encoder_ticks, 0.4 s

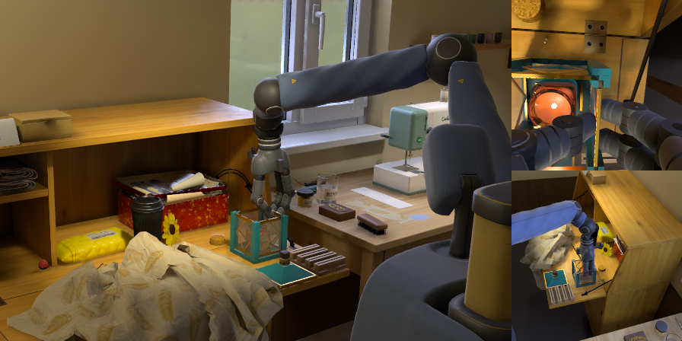R joints 141 10 -131 91 -67 47 -118, 785 -50 111, 1 -10 -100, 14 -98 10, 0, tips 0 -10 176, 15 9 178, -15 9 178. Torso joints 287. Base. Camera -823 900 740, 84 -47 -27, -48 -88 3
3652,2160,553,3083,1282,2585,703,0,0,-10,176,15,9,178,-15,9,178,287,0,0,2048

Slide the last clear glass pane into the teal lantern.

3649,2162,554,3085,1284,2582,705,2,0,-14,176,15,12,178,-15,13,178,287,0,0,2048
